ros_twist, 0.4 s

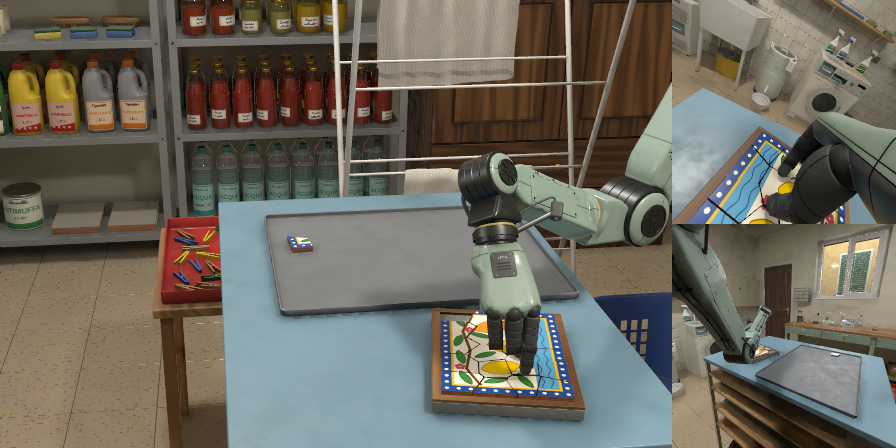R 291 543 50, -12 -5 -99, -39 92 0, 14, tips 19 32 149, 21 77 151, 8 53 78, -14 51 70. Base. Camera 53 1732 758, 38 -84 -39, -91 -41 1

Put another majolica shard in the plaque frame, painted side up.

twist: {linear: {x: 0.000, y: 0.001, z: 0.002}, angular: {x: 0.00, y: 0.00, z: 0.00}}
gripper: {position: 0.017}
thumb: {thumb_x: -0.001, thumb_y: -0.022, thumb_z: 0.002}
index: {index_x: -0.004, index_y: 0.026, index_z: 0.003}
middle: {middle_x: 0.000, middle_y: -0.001, middle_z: 0.014}
ring: {ring_x: 0.000, ring_y: -0.004, ring_z: 0.014}
cmd_vel: {linear: {x: 0.000, y: 0.000}, angular: {z: 0.000}}
